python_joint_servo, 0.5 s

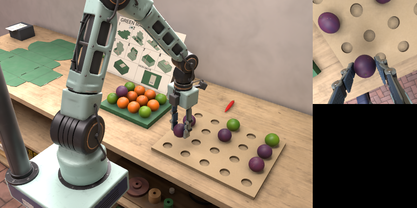R joints -10 23 -26 121 16 39 -13, 423 -89 96, 0 0 -100, -24 -97 0, 50. Torso joints 354. Base. Camera -402 -537 842, 69 46 -56, 56 -83 0
arm.servo_j([-0.168, 0.405, -0.454, 2.111, 0.278, 0.684, -0.226])
arm.gripper.move(0.050)
torso.move(0.354)
base.move(0.000, 0.000, 0.000)

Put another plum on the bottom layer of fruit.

arm.servo_j([-0.335, 0.488, -0.387, 1.896, 0.255, 0.811, -0.038])
arm.gripper.move(0.047)
